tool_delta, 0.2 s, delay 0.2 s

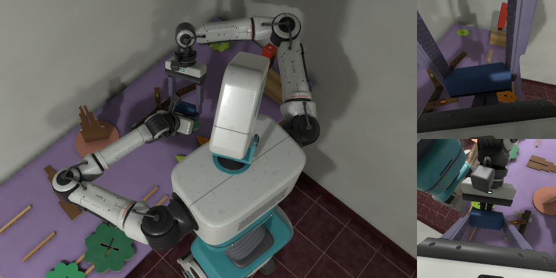R -57 1182 791, -1 91 -41, -88 18 44, 89. L -29 1264 800, 42 71 56, 88 -18 -43, 3. Base. Camera 1422, 1 87 49, 100 -2 0

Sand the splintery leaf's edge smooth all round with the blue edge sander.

R513495499500500500490 L502500498500499500498 B500500500
